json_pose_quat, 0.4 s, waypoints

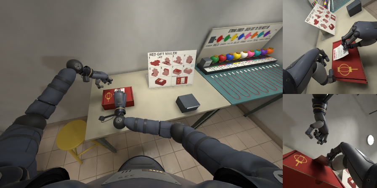R 556 159 909, 84 12 -53, 53 4 85, 0, tips 15 41 124, 23 51 125, 6 52 124, -10 43 56, -22 42 50. L 601 254 936, -1 0 -100, -58 81 0, 17, tips 17 -24 106, 17 -69 108, 6 -43 74, -10 -40 66, -21 -39 60. Base. Head 0 50. Camera 128 0 1417, 64 0 -77, 0 -100 0
{"right": {"position": [0.556, 0.159, 0.909], "rotation": [0.312, 0.583, 0.651, 0.373], "gripper": 0.000, "thumb": [0.015, 0.041, 0.124], "index": [0.023, 0.051, 0.125], "middle": [0.006, 0.052, 0.124], "ring": [-0.010, 0.043, 0.056], "little": [-0.022, 0.042, 0.050]}, "left": {"position": [0.601, 0.254, 0.936], "rotation": [0.003, 0.305, -0.952, 0.000], "gripper": 0.017, "thumb": [0.017, -0.024, 0.106], "index": [0.017, -0.069, 0.108], "middle": [0.006, -0.043, 0.074], "ring": [-0.010, -0.040, 0.066], "little": [-0.021, -0.039, 0.060]}, "base": [0.000, 0.000, 0.000], "head": [0.002, 0.874]}

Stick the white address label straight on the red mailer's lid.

{"right": {"position": [0.546, 0.159, 0.887], "rotation": [0.312, 0.583, 0.652, 0.372], "thumb": [0.016, 0.054, 0.119], "index": [0.021, 0.043, 0.121], "middle": [0.006, 0.046, 0.121], "little": [-0.021, 0.041, 0.051]}, "left": {"position": [0.632, 0.184, 0.899], "rotation": [0.001, 0.209, -0.978, 0.000], "index": [0.016, -0.069, 0.108], "middle": [0.006, -0.043, 0.075], "ring": [-0.010, -0.040, 0.067]}, "head": [0.003, 0.872]}
